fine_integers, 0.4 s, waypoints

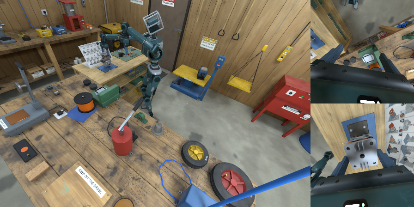R 621 -200 1083, 0 0 -100, 64 -77 0, 84. L 390 357 1351, 0 0 -100, 0 100 0, 110. Base. Camera 491 1623 1887, -26 -67 -69, -96 25 12
62130,-19996,108310,-29482,-10752,-48,8366,39021,35683,135092,-36,31375,-43,11000,0,0,0

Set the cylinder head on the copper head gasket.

62149,-20016,107887,-29482,-10753,-41,7278,38975,35685,135112,-36,31373,-44,11000,-2,6,2
